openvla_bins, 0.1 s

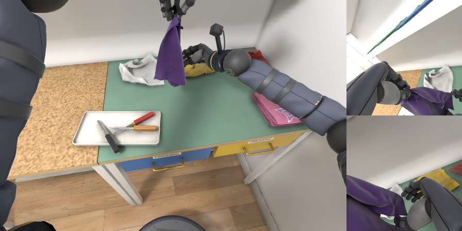R 32 -207 621, -84 14 53, 25 -76 60, 46, tips 15 17 124, 21 78 126, 4 77 126, -12 78 122, -27 80 109. L 8 -268 440, -26 40 88, 71 69 -11, 0, tips 14 -40 125, 19 -53 126, 4 -50 125, -12 -47 122, -28 -49 109. Base. Head 5 52. Camera 1344, 0 -62 -79

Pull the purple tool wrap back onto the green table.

126 128 128 128 125 124 122 128 128 128 128 128 128 128 128 128 128 128 128 128 128 128 128 128 128 128 128 128 0 128 128 128 128 128 128 128 128 128 128 128 128 128 128 128 128 128 128 128 128
